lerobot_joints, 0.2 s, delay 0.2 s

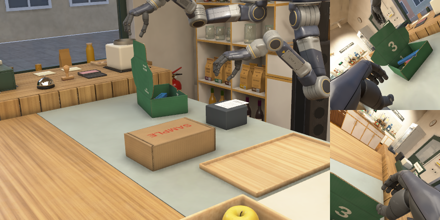R joints 3 92 -55 45 37 -73 34, 746 -53 1138, 24 0 -97, 97 0 24, 36, tips 15 22 124, 21 72 126, 4 72 126, -12 73 121, -28 75 109. L joints 83 21 -66 126 50 -73 -19, 457 210 968, 40 -19 -90, -81 38 -44, 37, tips 15 -21 124, 21 -73 125, 4 -73 125, -12 -74 122, -28 -76 109. Torso joints 554. Base. Camera 1189 1761 1338, -28 -92 -28, -95 31 -5
{"right_j1.pos": 3.5, "right_j2.pos": 92.4, "right_j3.pos": -55.1, "right_j4.pos": 45.0, "right_j5.pos": 36.7, "right_j6.pos": -72.8, "right_j7.pos": 34.0, "right_grip.pos": 37, "right_thumb_x.pos": 14.6, "right_thumb_y.pos": 21.6, "right_thumb_z.pos": 124.4, "right_index_x.pos": 21.5, "right_index_y.pos": 72.0, "right_index_z.pos": 125.8, "right_middle_x.pos": 4.1, "right_middle_y.pos": 72.4, "right_middle_z.pos": 125.7, "right_ring_x.pos": -12.4, "right_ring_y.pos": 72.7, "right_ring_z.pos": 121.4, "right_little_x.pos": -27.9, "right_little_y.pos": 74.8, "right_little_z.pos": 108.8, "left_j1.pos": 82.6, "left_j2.pos": 21.0, "left_j3.pos": -65.7, "left_j4.pos": 126.3, "left_j5.pos": 49.6, "left_j6.pos": -72.8, "left_j7.pos": -19.3, "left_grip.pos": 39, "left_thumb_x.pos": 14.8, "left_thumb_y.pos": -20.7, "left_thumb_z.pos": 124.4, "left_index_x.pos": 21.0, "left_index_y.pos": -73.1, "left_index_z.pos": 125.2, "left_middle_x.pos": 4.1, "left_middle_y.pos": -73.1, "left_middle_z.pos": 125.2, "left_ring_x.pos": -12.2, "left_ring_y.pos": -74.1, "left_ring_z.pos": 121.8, "left_little_x.pos": -27.6, "left_little_y.pos": -75.6, "left_little_z.pos": 109.2, "t1.pos": 553.9, "forward.pos": 0.0, "left.pos": 0.0, "turn_left.pos": 0.0}

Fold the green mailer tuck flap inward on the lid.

{"right_j1.pos": 3.8, "right_j2.pos": 92.4, "right_j3.pos": -55.7, "right_j4.pos": 45.0, "right_j5.pos": 36.9, "right_j6.pos": -72.5, "right_j7.pos": 34.4, "right_grip.pos": 37, "right_thumb_x.pos": 14.8, "right_thumb_y.pos": 21.5, "right_thumb_z.pos": 124.4, "right_index_x.pos": 21.4, "right_index_y.pos": 72.1, "right_index_z.pos": 125.8, "right_middle_x.pos": 4.2, "right_middle_y.pos": 72.4, "right_middle_z.pos": 125.6, "right_ring_x.pos": -12.4, "right_ring_y.pos": 72.7, "right_ring_z.pos": 121.4, "right_little_x.pos": -27.9, "right_little_y.pos": 75.0, "right_little_z.pos": 108.8, "left_j1.pos": 82.5, "left_j2.pos": 21.2, "left_j3.pos": -65.6, "left_j4.pos": 126.2, "left_j5.pos": 49.7, "left_j6.pos": -72.8, "left_j7.pos": -19.2, "left_grip.pos": 39, "left_thumb_x.pos": 15.0, "left_thumb_y.pos": -21.0, "left_thumb_z.pos": 124.4, "left_index_x.pos": 21.0, "left_index_y.pos": -72.5, "left_index_z.pos": 125.4, "left_middle_x.pos": 4.2, "left_middle_y.pos": -73.2, "left_middle_z.pos": 125.1, "left_ring_x.pos": -12.2, "left_ring_y.pos": -74.0, "left_ring_z.pos": 121.8, "left_little_x.pos": -27.5, "left_little_y.pos": -75.4, "left_little_z.pos": 109.3, "t1.pos": 553.2, "forward.pos": 0.1, "left.pos": 0.1, "turn_left.pos": 0.0}
